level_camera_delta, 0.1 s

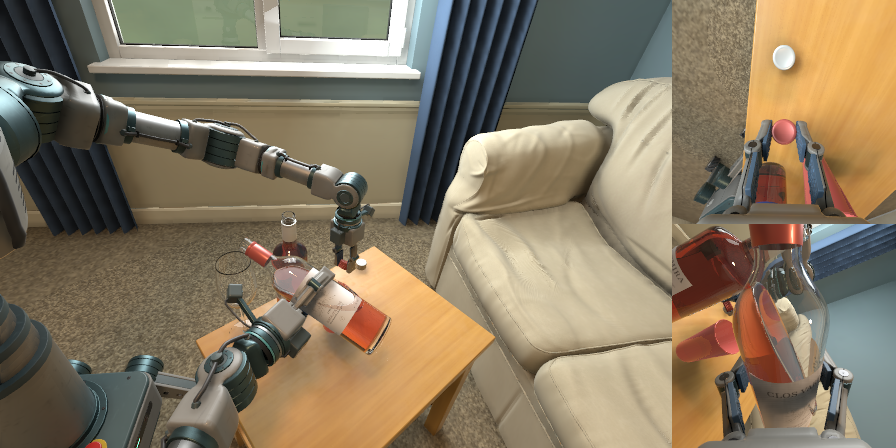R -10 460 430, 54 4 84, 29 -95 -14, 72. L 49 614 664, 0 100 -2, 75 -1 -66, 29. Camera 1174, 2 59 81, 100 -4 0

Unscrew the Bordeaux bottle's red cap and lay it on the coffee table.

R499492500497499492490 L497530507501502501471
